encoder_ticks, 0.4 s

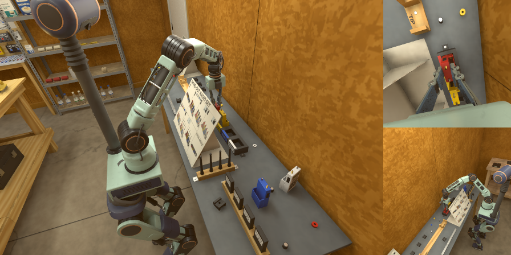R joints -7 37 35 87 -24 63 -41, 501 276 965, 2 -1 -100, 100 -2 2, 20. Torso joints 329. Base. Camera 114 -658 1590, 18 77 -61, 95 -30 -9
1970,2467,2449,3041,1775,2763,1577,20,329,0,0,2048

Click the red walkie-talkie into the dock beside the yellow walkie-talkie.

1965,2469,2447,3034,1773,2774,1579,36,330,0,0,2048
